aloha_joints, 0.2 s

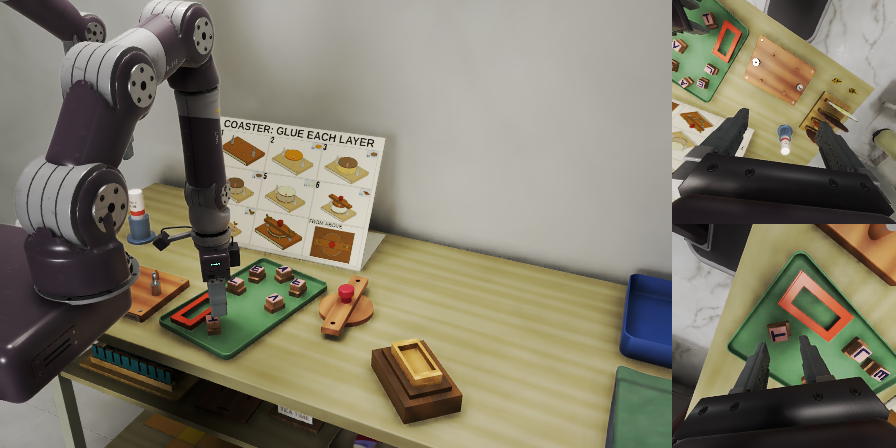R joints 2 38 27 113 -4 2 58, 362 -198 61, 0 0 -100, 83 55 0, 43. L joints -17 19 13 96 0 52 28, 443 75 298, 0 0 -100, -20 98 0, 94. Torso joints 751. Base. Camera -508 -716 715, 85 28 -44, 32 -95 1
[-0.290, 0.324, 0.231, 1.678, 0.002, 0.910, 0.489, 1.00, 0.029, 0.663, 0.475, 1.966, -0.063, 0.040, 1.018, 0.46, 0.751, 0.000, 0.000, 0.000]

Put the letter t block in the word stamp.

[-0.290, 0.325, 0.231, 1.677, 0.002, 0.910, 0.489, 1.00, 0.018, 0.648, 0.495, 1.997, -0.039, 0.005, 1.004, 0.46, 0.751, 0.000, 0.000, 0.000]
